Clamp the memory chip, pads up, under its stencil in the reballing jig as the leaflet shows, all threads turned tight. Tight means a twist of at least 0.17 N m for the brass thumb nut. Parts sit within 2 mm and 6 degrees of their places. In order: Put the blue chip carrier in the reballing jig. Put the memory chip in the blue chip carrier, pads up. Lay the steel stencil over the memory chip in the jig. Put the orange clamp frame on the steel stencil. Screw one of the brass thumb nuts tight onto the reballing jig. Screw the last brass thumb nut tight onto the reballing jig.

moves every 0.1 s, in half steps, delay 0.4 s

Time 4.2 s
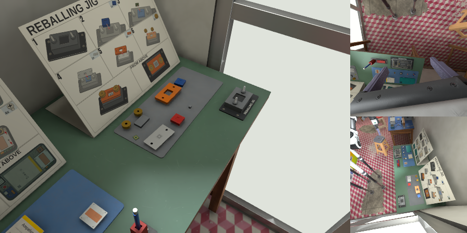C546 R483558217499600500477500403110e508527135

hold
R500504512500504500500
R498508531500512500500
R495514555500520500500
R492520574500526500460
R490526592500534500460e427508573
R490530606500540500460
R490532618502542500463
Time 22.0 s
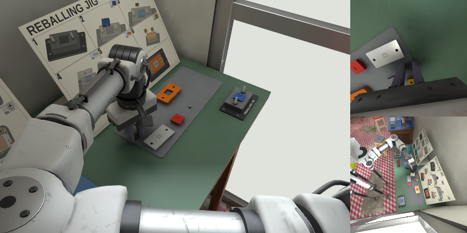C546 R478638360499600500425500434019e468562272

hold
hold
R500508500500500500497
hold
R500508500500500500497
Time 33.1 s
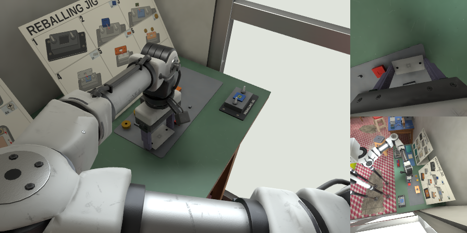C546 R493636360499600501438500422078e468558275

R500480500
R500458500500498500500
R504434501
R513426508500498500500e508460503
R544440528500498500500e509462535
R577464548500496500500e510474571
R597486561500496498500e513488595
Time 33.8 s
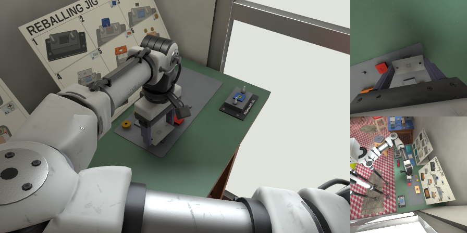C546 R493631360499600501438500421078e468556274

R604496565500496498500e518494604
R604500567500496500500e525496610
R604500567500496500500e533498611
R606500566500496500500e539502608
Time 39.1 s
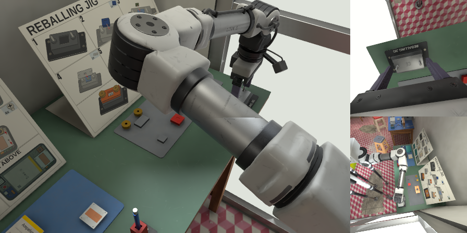C546 R550630396499600501445500417088e490554332

R381498512e467508454
R381502512e472510459
R383502512500498500500e477510465
R388504511e482512472
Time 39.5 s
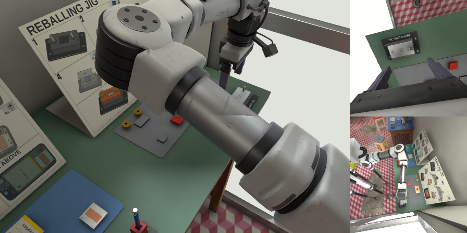C546 R539619397499600501446500416096e486549325

R400510510e487512482
R430528507
R460544503
R486546502
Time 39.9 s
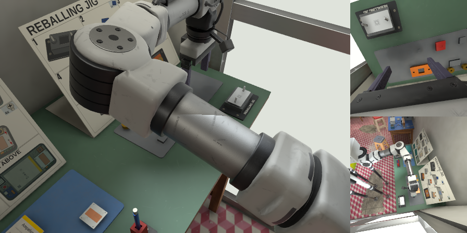C546 R514619400500600501446500416096e480551317

R496534501
R500518500
hold
hold
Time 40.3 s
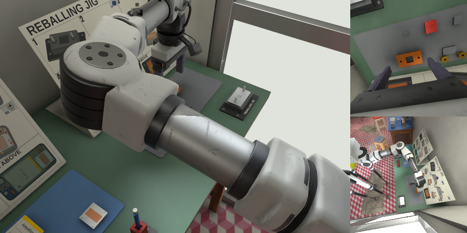C546 R498624401500600500447500415096e478556314

hold
hold
hold
hold
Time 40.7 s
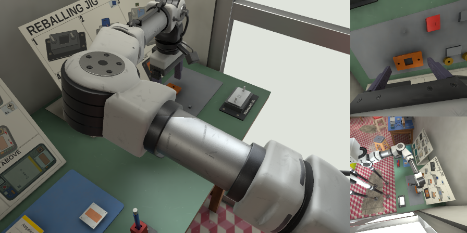C546 R498629401499600500447500415096e478558314

R500514500
R500528500
R500534500
R500528500e500508502
R500516500
R500506500
hold
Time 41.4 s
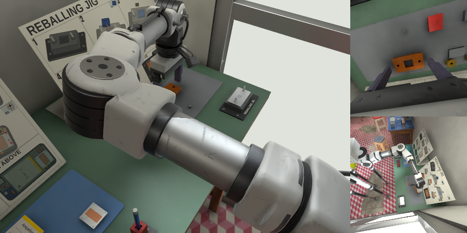C546 R498633401499600500447500415096e477560314

R500500500500500500460
R500500500500500500460
R500500500500500500460
hold
R500500500500500500460
R500500500500500500490
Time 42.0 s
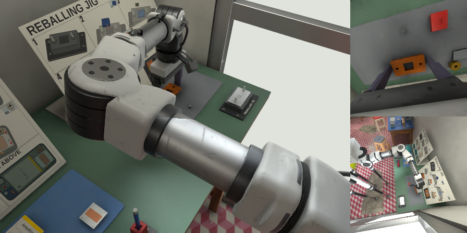C546 R498636401499600500447500415096e477561315

R500500500500500500490
R500500500500500500490
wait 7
R500480500
R500458500
R504436499
R512428496e506458497
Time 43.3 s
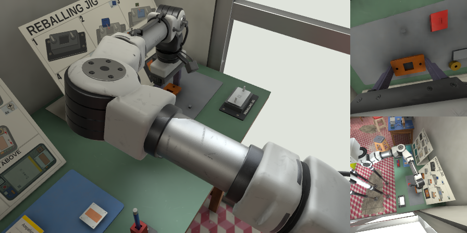C546 R498636401499600500447500415082e478561315

R548438495500502500500
R584458493
R612482489e517480524
R617494488e520484530
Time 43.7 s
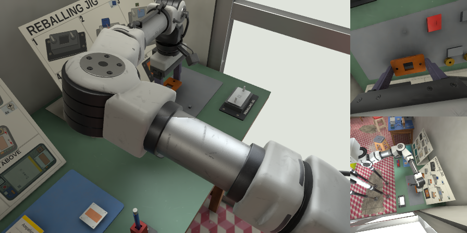C546 R498628401499600501447500415082e478558314

R621500487e525488537
R619500488e528492541
R612500489e530494542
R602502490e532496544
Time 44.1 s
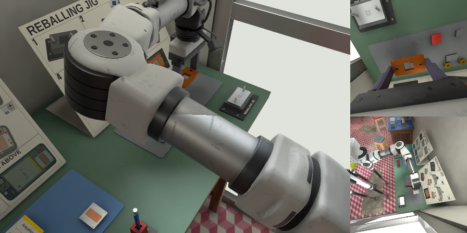C546 R513619400499600501446500416082e480551316

R580514491e527502537
R558526494
R530532498
R510530499500502500500
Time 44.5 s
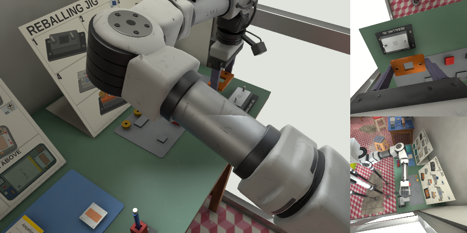C546 R538619397499600501446500416082e486549325

R500518500
hold
hold
hold
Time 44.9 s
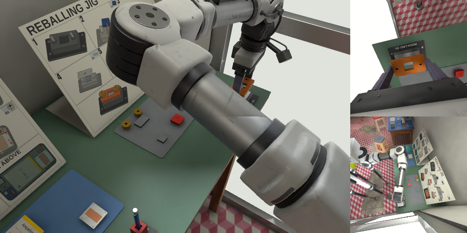C546 R550623396499600501446500416082e490551331

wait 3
R500502500
R500504500500498500500
R500508500
R500508500
R500508500
